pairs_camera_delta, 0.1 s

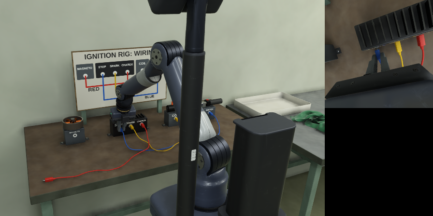R -197 98 1459, -16 76 63, 91 -13 40, 12. Base. Camera 688, 2 -93 -37

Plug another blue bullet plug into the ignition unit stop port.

position x=-4 y=-4 z=+8 rotation rx=+0.3 ry=+0.0 rz=+0.2 grip=-12 | base forward=+0 left=+0 turn_left=+0.0
